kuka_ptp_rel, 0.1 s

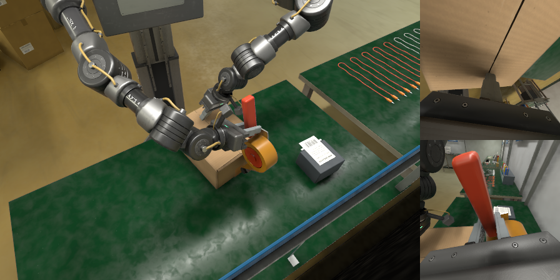R joints 70 -6 -70 31 -58 38 7, 596 160 287, -19 92 -33, 92 29 26, 22. L joints 82 28 -118 113 -37 -3 9, 378 78 147, -19 -45 -87, 41 -84 35, 0. Torso joints 868. Base. Camera 1019 -124 875, -57 20 -79, 35 94 -2

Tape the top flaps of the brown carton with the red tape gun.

R: PTP_REL {A1 0.02, A2 -0.12, A3 0.75, A4 -0.30, A5 -0.73, A6 -0.46, A7 -0.60}
R: GRIP(0.0)
L: PTP_REL {A1 0.28, A2 -0.03, A3 -0.15, A4 0.16, A5 0.10, A6 0.06, A7 0.21}
L: GRIP(0.1)
SET_torso({t1 -1.3})
